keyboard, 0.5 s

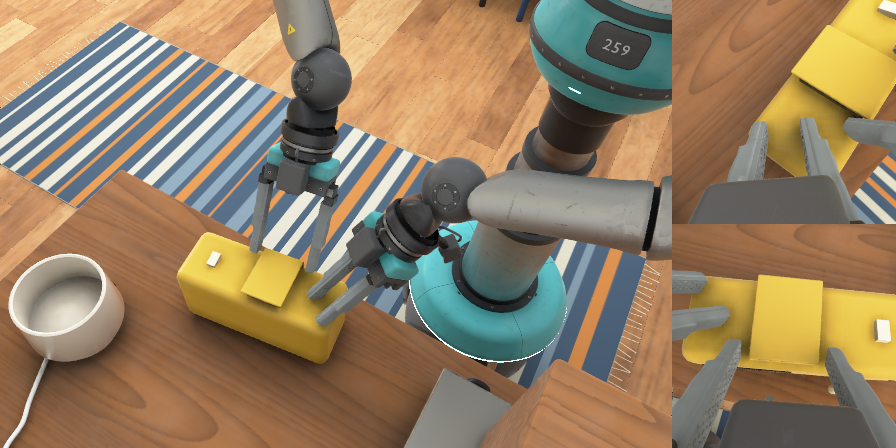R -45 632 394, -19 85 -49, -93 0 37, 68. L 6 642 326, -59 78 -19, -31 0 95, 26. Camera 767, 3 82 57, 100 -4 0

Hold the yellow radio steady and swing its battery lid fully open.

R> a1 f4 s2 L> d2 f11 w1
